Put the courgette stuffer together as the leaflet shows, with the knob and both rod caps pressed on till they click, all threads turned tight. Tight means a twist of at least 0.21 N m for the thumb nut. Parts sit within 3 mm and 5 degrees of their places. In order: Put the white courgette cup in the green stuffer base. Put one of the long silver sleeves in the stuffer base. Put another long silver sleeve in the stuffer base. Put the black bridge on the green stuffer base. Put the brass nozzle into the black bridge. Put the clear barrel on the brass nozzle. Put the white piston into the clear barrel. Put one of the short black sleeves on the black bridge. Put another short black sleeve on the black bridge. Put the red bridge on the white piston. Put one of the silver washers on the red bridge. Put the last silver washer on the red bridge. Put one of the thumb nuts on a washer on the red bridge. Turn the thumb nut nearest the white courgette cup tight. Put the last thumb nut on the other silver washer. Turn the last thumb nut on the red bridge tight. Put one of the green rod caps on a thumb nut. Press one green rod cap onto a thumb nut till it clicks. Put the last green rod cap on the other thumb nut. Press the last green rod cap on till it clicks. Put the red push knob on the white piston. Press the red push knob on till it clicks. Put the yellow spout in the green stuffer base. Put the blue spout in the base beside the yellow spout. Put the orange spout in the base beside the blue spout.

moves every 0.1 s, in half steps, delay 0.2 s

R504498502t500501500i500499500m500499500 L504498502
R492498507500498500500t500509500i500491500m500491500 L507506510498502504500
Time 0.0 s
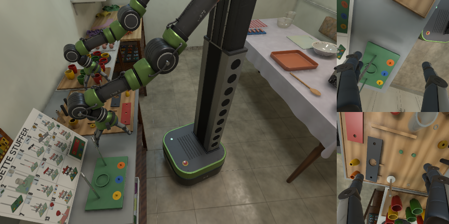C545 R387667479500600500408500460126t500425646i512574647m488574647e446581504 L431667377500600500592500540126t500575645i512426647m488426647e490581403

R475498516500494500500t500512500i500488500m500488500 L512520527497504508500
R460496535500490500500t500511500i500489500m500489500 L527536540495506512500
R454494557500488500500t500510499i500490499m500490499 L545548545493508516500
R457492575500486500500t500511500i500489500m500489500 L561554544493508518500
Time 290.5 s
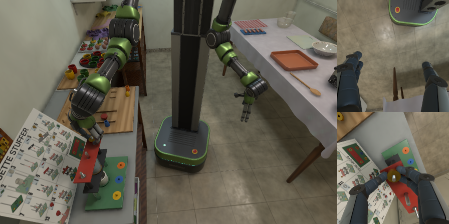C545 R419647361500600500594500466018t500482645i512516646m488518646e452574439 L608698448500600500526500597126t500575645i512426647m488426647e562606498

Rt500509497i500493498m500492498
R500496500500498500500t500499500i500499500m500499500
R500496500500488500500t500499500i500501500m500501500
R500498500500472500500t500498500i500503500m500503500
R500498500500444500500t500497500i500504500m500504500
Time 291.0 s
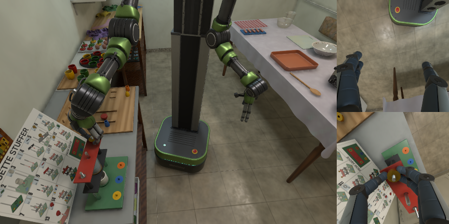C545 R419647361500600500594500466020t500481645i512516646m488519646e452573438 L608698448500600500526500597126t500575645i512426647m488426647e562606498

R500498500500414500500
R500498502500394500500
R500498504498386502500i500503500
R500496504498384502500
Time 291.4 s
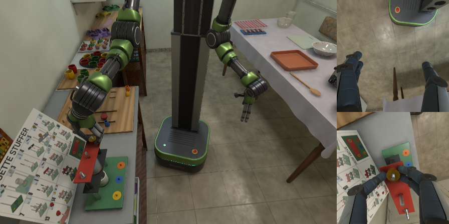C545 R419647361501600500600499491027t500477645i512520647m488522647e453579443 L608698448500600500526500597126t500575645i512426647m488426647e562606498

R500498504498382502500t500499500
R500498502498382502500
R498500502498388502500i500501500m500501500
R498498500496418502500
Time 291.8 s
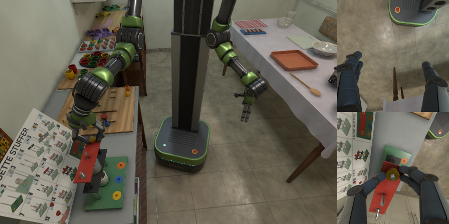C545 R419646361501600501585499553029t500476645i512523647m488523647e453589454 L608698448500600500526500597126t500575645i512426647m488426647e562606498

Rt500499500
hold
R500498502500494500500
hold
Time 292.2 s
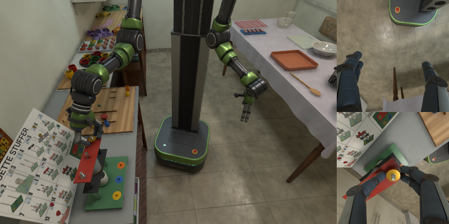C545 R419647361500600500548500588031t500475645i512524647m488524647e452592459 L608698448500600500526500597126t500575645i512426647m488426647e562606498

hold
hold
Rt500504500i500495500m500495500
R500498504500502500500
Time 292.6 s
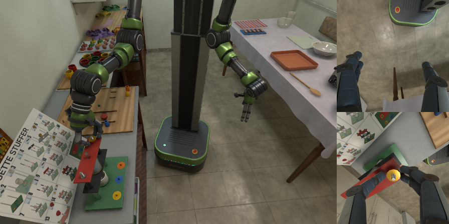C545 R419647360500600500546500589032t500475645i512524647m488524647e451592459 L608698448500600500526500597126t500575645i512426647m488426647e562606498

Rt500504500i500495500m500495500
R500498502500504500500t500504500i500495500m500495500
R500498502500506500500t500499500i500495500m500495500
R500498502500516500500t500501500i500499500m500499500
R500500502500548500500t500507498i500494498m500495498
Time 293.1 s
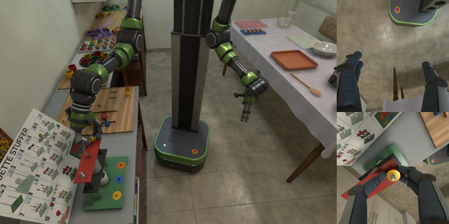C545 R419647361500600500547500588023t500478645i512519647m488519647e451592459 L608698448500600500526500597126t500575645i512426647m488426647e562606498

R500500502500578500500t500515495i500489496m500490496
R500500502500572500500t500520492i500486494m500485494
Ri500488495m500484494
Ri500488496m500483494
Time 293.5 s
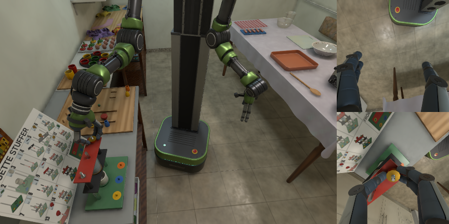C545 R418647361500600500564499576020t500480645i512516646m488518647e452591458 L608698448500600500526500597126t500575645i512426647m488426647e562606498

hold
hold
hold
R502498500500530500500
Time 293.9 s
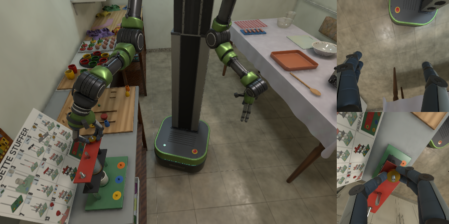C545 R418647361500600500578500563019t500481644i512515646m488519647e453590456 L608698448500600500526500597126t500575645i512426647m488426647e562606498

R502498500500554500500
R502496500498552502500
hold
hold
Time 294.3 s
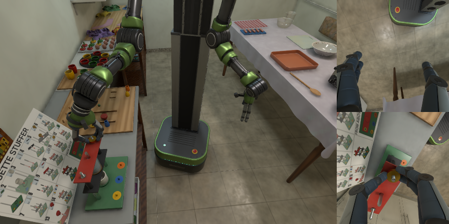C545 R418647361501600500585499553018t500481644i512515646m488519647e453589454 L608698448500600500526500597126t500575645i512426647m488426647e562606498

R500498498500506500500
Ri500490496m500482493
hold
hold
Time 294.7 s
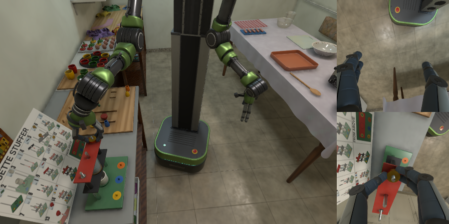C545 R418647361500600500591500541018t500481644i512514646m488519647e453588453 L608698448500600500526500597126t500575645i512426647m488426647e562606498

hold
R500498500500530500500
R500498500500554500500
R500496500500552502500
